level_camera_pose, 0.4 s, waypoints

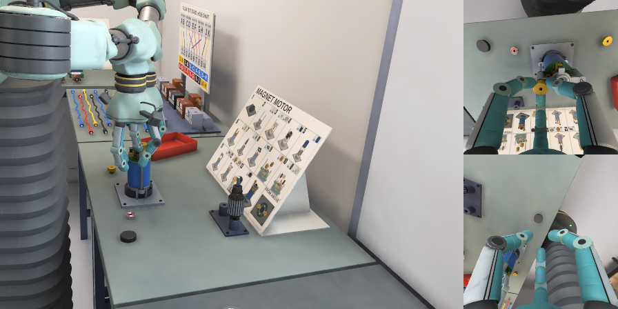R -178 378 912, 0 100 0, -98 0 -20, 30, tips 0 -23 147, 20 11 147, -19 11 146. L -189 416 1121, 0 100 0, -73 0 69, 20, tips 0 18 145, 15 -9 146, -15 -9 146. Base. Camera 1378, 3 36 93, 100 -8 0
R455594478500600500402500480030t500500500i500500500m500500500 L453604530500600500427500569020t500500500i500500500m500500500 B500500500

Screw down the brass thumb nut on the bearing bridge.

Rt500501499m501500500 L453604530500600500428500569027t500504500i504498500m497498500
